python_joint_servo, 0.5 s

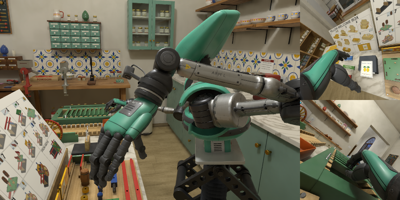R joints 29 38 4 71 105 -38 -72, 666 -404 907, 69 26 -67, 62 27 74, 6, tips 15 36 125, 25 57 125, 6 57 126, -10 43 56, -22 42 51. L joints 77 143 -50 125 93 -75 47, 235 568 1130, 1 0 -100, -57 -82 -1, 96, tips 15 12 123, 21 -106 124, 4 -106 125, -13 -107 122, -28 -104 102. Torso joints 231. Base. Camera 105 936 1366, 19 -95 -25, -98 -20 2
right.servo_j([0.498, 0.657, 0.066, 1.247, 1.835, -0.668, -1.258])
right.gripper.move(0.006)
right.move_thumb(0.015, 0.036, 0.125)
right.move_index(0.025, 0.057, 0.125)
right.move_middle(0.006, 0.057, 0.126)
right.move_ring(-0.010, 0.043, 0.056)
right.move_little(-0.022, 0.042, 0.051)
left.servo_j([1.350, 2.499, -0.867, 2.181, 1.628, -1.311, 0.824])
left.gripper.move(0.096)
left.move_thumb(0.015, 0.012, 0.123)
left.move_index(0.021, -0.106, 0.124)
left.move_middle(0.004, -0.106, 0.125)
left.move_ring(-0.013, -0.107, 0.122)
left.move_little(-0.028, -0.104, 0.102)
torso.move(0.231)
base.move(0.000, 0.000, 0.000)

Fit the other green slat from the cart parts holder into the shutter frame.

right.servo_j([0.419, 0.816, 0.013, 1.488, 1.781, -0.653, -1.031])
right.gripper.move(0.016)
right.move_thumb(0.015, 0.031, 0.125)
right.move_index(0.024, 0.062, 0.125)
right.move_middle(0.006, 0.063, 0.126)
right.move_ring(-0.010, 0.040, 0.061)
right.move_little(-0.022, 0.040, 0.055)
left.servo_j([1.349, 2.498, -0.868, 2.180, 1.627, -1.310, 0.825])
